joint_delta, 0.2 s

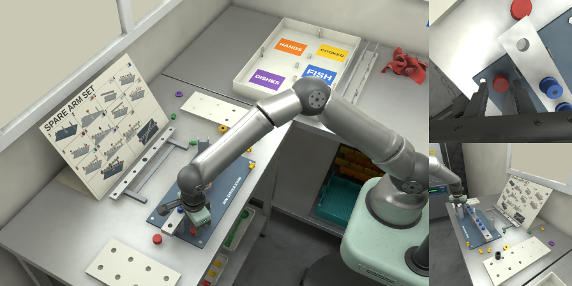R joints -11 51 39 82 -35 59 -1, 535 351 41, 0 0 -100, 86 -51 0, 37. Torso joints 483. Camera 181 891 1089, 32 -60 -73, -88 -48 0

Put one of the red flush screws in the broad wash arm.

R498508494502495489502500
